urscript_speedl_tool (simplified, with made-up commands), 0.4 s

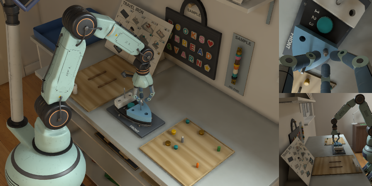R 19 1149 1409, 0 100 0, 75 0 66, 20, tips 0 -19 146, 15 9 146, -15 9 146. Base. Camera 1261, 0 62 78, 100 0 0

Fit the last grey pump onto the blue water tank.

speedl(in_tool([-0.120, 0.010, -0.096, -0.01, 0.00, 0.11]), a=5)
rq_move(218)
set_thumb([0.000, 0.000, 0.000])
set_index([0.000, 0.000, 0.000])
set_middle([0.000, 0.000, 0.000])
set_base([0.000, 0.000, 0.000])
